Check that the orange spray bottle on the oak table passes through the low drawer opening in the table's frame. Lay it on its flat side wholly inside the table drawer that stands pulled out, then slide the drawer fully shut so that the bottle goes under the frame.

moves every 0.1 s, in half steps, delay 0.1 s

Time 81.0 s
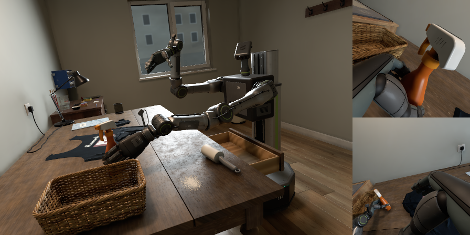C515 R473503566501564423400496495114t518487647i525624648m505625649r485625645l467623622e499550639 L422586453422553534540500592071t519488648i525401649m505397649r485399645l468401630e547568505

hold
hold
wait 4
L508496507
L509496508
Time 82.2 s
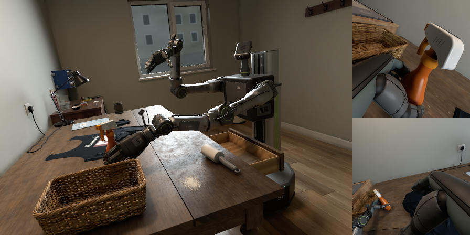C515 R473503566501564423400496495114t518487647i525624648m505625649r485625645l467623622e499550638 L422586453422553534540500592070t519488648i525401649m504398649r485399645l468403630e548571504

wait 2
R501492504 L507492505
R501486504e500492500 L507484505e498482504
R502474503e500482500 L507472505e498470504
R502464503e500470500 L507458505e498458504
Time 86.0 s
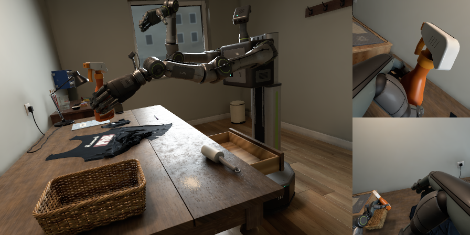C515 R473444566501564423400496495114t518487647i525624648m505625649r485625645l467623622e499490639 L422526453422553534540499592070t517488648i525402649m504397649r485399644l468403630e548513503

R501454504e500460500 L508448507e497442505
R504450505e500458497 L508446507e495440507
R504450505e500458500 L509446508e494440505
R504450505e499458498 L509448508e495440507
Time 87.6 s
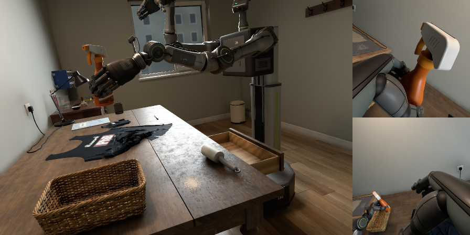C515 R473428566501564423400496495114t518487647i525624648m505625649r485625645l467623622e498475639 L427514453425557532542505591070t517488648i525402649m504397649r485400644l468403630e553506501

L583542519469510489500
L594548523463510486500
L604554525460510485500
L615560529458510485500
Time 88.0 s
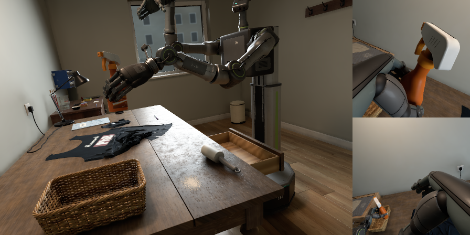C515 R473428566501564423400496495114t518487647i525624648m505625649r485625645l467623622e498475639 L441523455430568523546519587070t517488648i525402649m504398649r485400644l468403630e566525496

L623564533456510483500
L631568537454508483500
L636570541452508481500
L641572544452506481500
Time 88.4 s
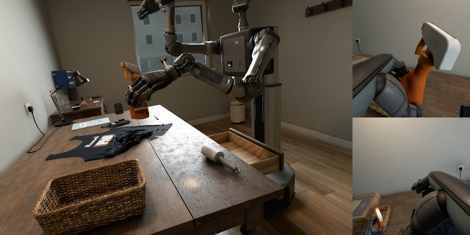C515 R473428566501564423400496495114t518487647i525624648m505625649r485625645l467623622e498475639 L462535459437577506552536578070t517488648i525402649m504398649r485400644l468403630e584543493

L644570544454506480500
L645570546456504479500
L645568546457504478500
L644568547459502477500
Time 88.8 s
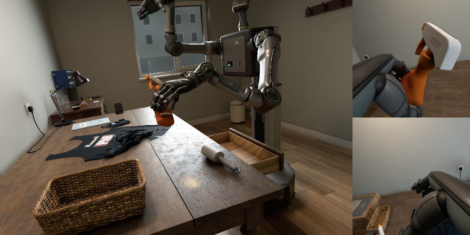C515 R473428566501564423400496495114t518487647i525624648m505625649r485625645l467623622e498475639 L485547465445583486557549566070t517488648i525402649m504398649r485400644l468403630e605557495

L644568547460502475500
L644568547462502474500
L644568547463502473500i499524496m502514498
L644570547467500470500
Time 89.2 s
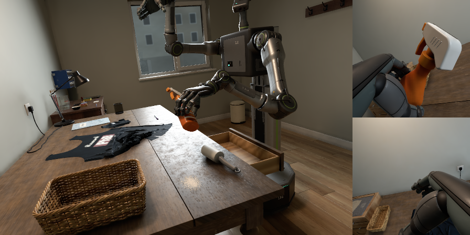C515 R473428566501564423400496495114t518487647i525624648m505625649r485625645l467623622e498475639 L508559471456584468565554554070t518488648i525402649m504398649r485400644l468403630e626568501

L642570548470500468500
L641572547476500466500
L640572545479500463500
L638576546482498461500
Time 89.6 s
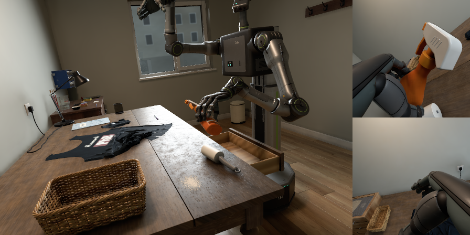C515 R473428566501564423400496495114t518487647i525624648m505625649r485625645l467623622e498475639 L531571477470584455574551545070t518488648i525402649m505398649r485400644l468403630e645576510

L635578546485498458500
L633584546489496457500
L627590542494496454500
L619600538499494450500
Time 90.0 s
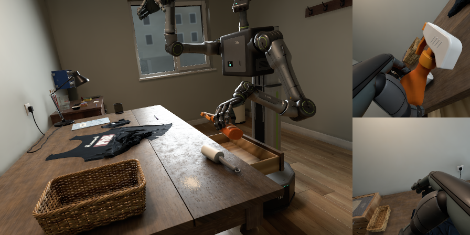C515 R473428566501564423400496495114t518487647i525624648m505625649r485625645l467623622e498475639 L554584483490585448583537543070t518488648i525402649m505398649r485400644l468403630e660581524

L607610536503492449500
L583612529505490455500
L559610523508490461500
L532592515506492472500
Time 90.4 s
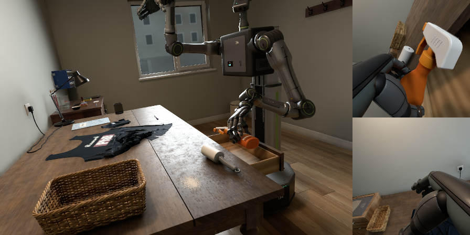C515 R473428566501564423400496495114t518487647i525624648m505625649r485625645l467623622e498475639 L569603487514585449587514547070t519488648i525402649m505398649r485400644l468403630e665585538

L516572510505494481500
L505542506504496489500
L502518503
hold
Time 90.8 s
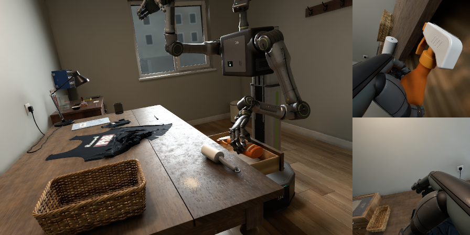C515 R473428566501564423400496495114t518487647i525624648m505625649r485625645l467623622e498475639 L572612488523584452586506550070t519488648i525402649m505398649r485400644l468403630e663587544

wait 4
L500494503t499456490r500507500
L496494501
hold
hold
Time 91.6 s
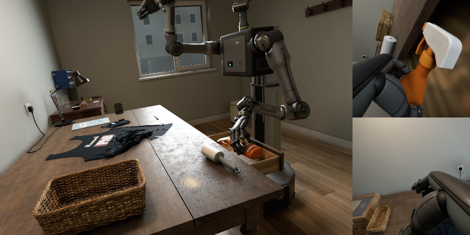C515 R473428566501564423400496495114t518487647i525624648m505625649r485625645l467623622e498475639 L571613488523585452586505550070t519488648i525402649m505398649r485400644l468403630e663587543

hold
hold
L502516499
L501538494
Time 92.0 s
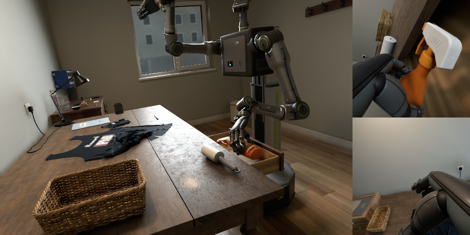C515 R473428566501564423400496495114t518487647i525624648m505625649r485625645l467623622e498475639 L571613488523585452586505550070t518488648i525402649m505398649r485400644l468403630e663587543

L502556493
L500558497
L501550502
L501536504
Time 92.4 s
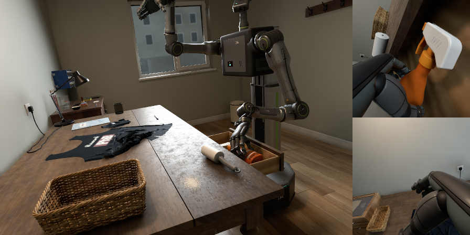C515 R473428566501564423400496495114t518487647i525624648m505625649r485625645l467623622e498475639 L571623487523585452586505550070t518488648i525402649m505398649r485400644l468403630e663588546

L501524504
L501516502t499467494i499518498m501510499r501505500
L501508502t499489500i500506500m500504500r500502500
L501502502t500501500i500499500m500499500r500499500
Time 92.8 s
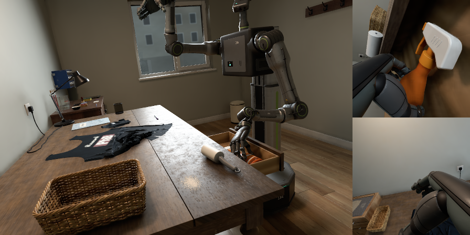C515 R473428566501564423400496495114t518487647i525624648m505625649r485625645l467623622e498475639 L571627487523585452586505550071t519489648i525402649m505398649r485400644l468403630e664588548

Ll500499500
Lt500499500m500499500r500499500l500498500
Lt499499500i499500500m500499500r500499500
Lt499501500i500498500m500497500r500497500l500496500
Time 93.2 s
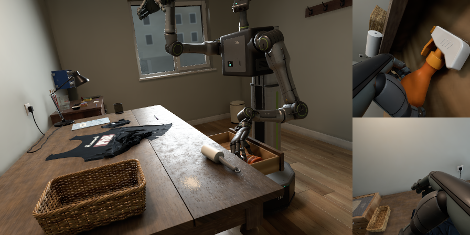C515 R473428566501564423400496495114t518487647i525624648m505625649r485625645l467623622e498475639 L571627487523585452586505550076t519492648i525400649m505397649r485399644l468402630e664588548

Lt499505500i500494500m500493500r500492500l500492500
Lt499507499i500491500m500492500r500492500l500489499
Lt499505500i500494500m500495500r500495500
Lt499501500i500498500m500499500r501500500l500497499
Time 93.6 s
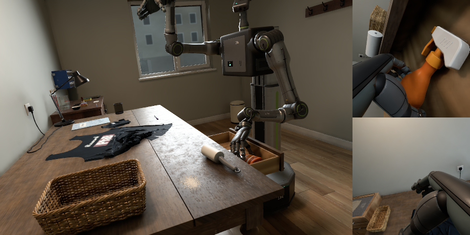C515 R473428566501564423400496495114t518487647i525624648m505625649r485625645l467623622e498475639 L571627487523585452586505550090t518498648i525392649m505389649r485391644l468391629e664588548

Lt500498500i500501500m500502500
Lt500498500m500503500
Lm500503500
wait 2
L501482502t500503500i500497500m500497500r500497500l499496498
L501464502t500507500i500493500m500493500r500493500l499493497
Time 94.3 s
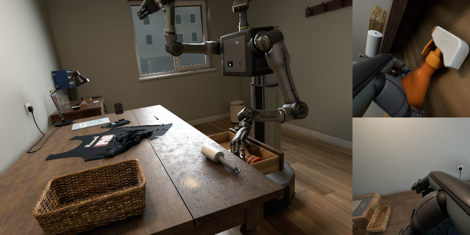C515 R473428566501564423400496495114t518487647i525624648m505625649r485625645l467623622e498475639 L571627487523585452586505550086t518496648i525392649m505392649r486392644l468391629e664588548

L501432502497500505500t500506500
L507408502494500515500
L524380504490496539500
L545368508487494564500
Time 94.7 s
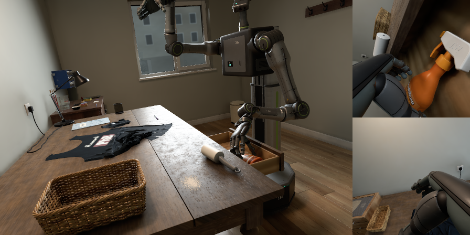C515 R473428566501564423400496495114t518487647i525624648m505625649r485625645l467623622e498475639 L571616487519585450586510550099t518503648i525386649m505386649r485385644l468388628e668586545

L566378516492490580500
L582398527500490584500
L593432541512488580500
L600462556522486574500
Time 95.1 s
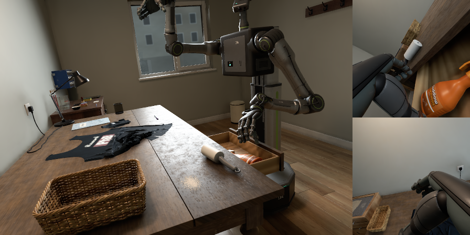C515 R474428566501564423400496495114t518487647i525624648m505625649r485625645l467623622e498475639 L580598489486584448571545554099t518503648i525386649m505386649r485385644l468387627e694575547

L608498570535482567500
L614526583545478561500
L613552592555474554500
L608572596563470547500
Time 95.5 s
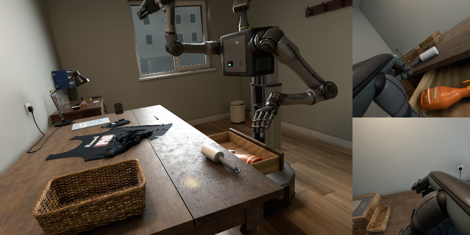C515 R473428566501564423400496495114t518487647i525624648m505625649r485625645l467623622e498475639 L596598500460583462546554570099t518503648i525386649m505386649r485385644l468387627e715562565

L591588596569468542500
L576602593575466540500
L551604582572468540500
L529598566568470538500
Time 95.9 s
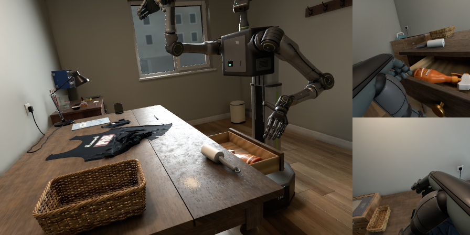C515 R473428566501564423400496495114t518487647i525624648m505625649r485625645l467623622e498475639 L610612516444582486520530593099t518503648i525386649m505386649r485385644l468387627e720556585

L503578543554476534500
L485554522541484526500
L481530508525490516500
L487514503
